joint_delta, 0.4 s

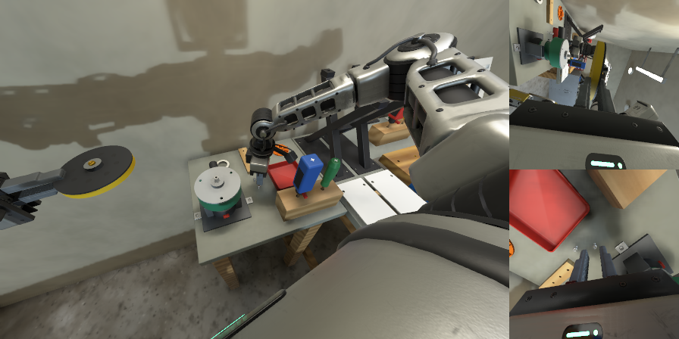R joints 98 50 -123 108 -94 63 9, 411 -237 61, 1 0 -100, -74 67 0, 21. L joints 94 58 -121 84 15 73 -28, 452 170 260, -8 -100 0, 0 0 100, 13. Torso joints 471. Base. Head -30 48. Camera 109 -39 502, 58 -33 -74, -50 -87 0

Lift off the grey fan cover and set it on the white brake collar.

R617496545546602604502500 L502501501501501500501487 T498 B500500500
